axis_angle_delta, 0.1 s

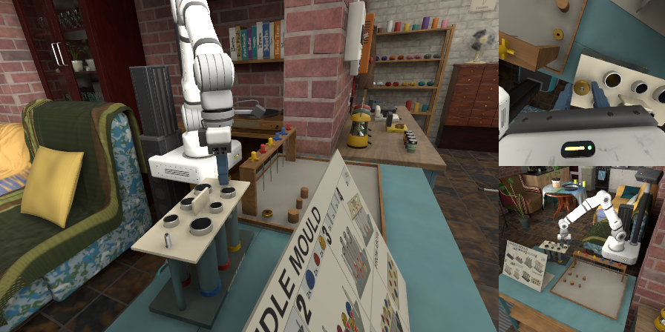R 397 -391 176, 0 0 -100, 46 -89 0, 37. Base. Camera 667 -841 416, -38 84 -39, 92 40 -5

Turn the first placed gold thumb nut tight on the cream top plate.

position: 0.0 0.0 0.0; rotation: 0.00 0.00 1.00 28.5
base: 0.0 0.0 0.0
